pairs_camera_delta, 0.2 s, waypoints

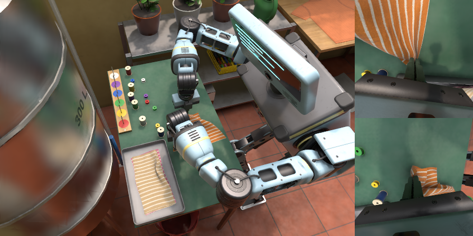R 37 -28 1144, 0 56 83, 96 -24 16, 2. L 3 124 1079, 0 56 83, 14 82 -55, 2. Base. Camera 983, 0 -57 -82

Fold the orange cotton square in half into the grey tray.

R: position x=+0 y=+0 z=+0 grip=+2 | L: position x=+0 y=+1 z=-1 rotation rx=+0.3 ry=-0.3 rz=+0.2 grip=+13 | base forward=+0 left=+0 turn_left=+0.0
